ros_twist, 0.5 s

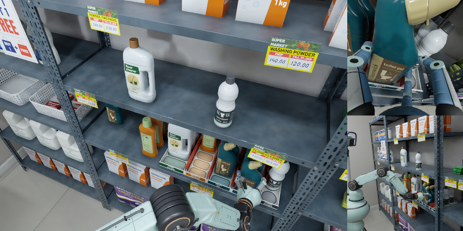R 644 -457 116, 96 -14 -25, -14 -99 0, 74, tips 0 -79 146, 18 20 148, -19 22 148. Base. Camera -40 -375 1071, 66 30 -69, 41 -91 0

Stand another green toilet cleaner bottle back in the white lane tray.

twist: {linear: {x: 0.001, y: -0.003, z: -0.007}, angular: {x: 0.00, y: 0.02, z: 0.03}}
gripper: {position: 0.059}
thumb: {thumb_x: 0.000, thumb_y: 0.000, thumb_z: 0.000}
index: {index_x: 0.000, index_y: 0.000, index_z: 0.000}
middle: {middle_x: 0.000, middle_y: 0.000, middle_z: 0.000}
cmd_vel: {linear: {x: 0.000, y: 0.000}, angular: {z: 0.000}}
